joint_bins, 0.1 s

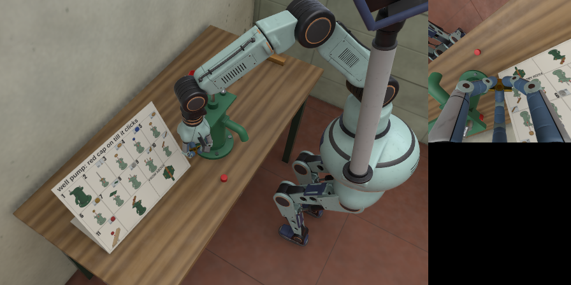R joints -51 32 81 -9 61 27, 343 439 937, 0 0 -100, 88 47 0, 13, tips 0 -14 146, 11 7 146, -15 9 146. Torso joints 210. Base. Camera -79 982 1897, 32 -50 -80, -84 -54 0

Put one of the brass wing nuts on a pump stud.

134 121 130 129 132 121 0 128 128 128 128 128 128 128 128 128 128 128 128 128
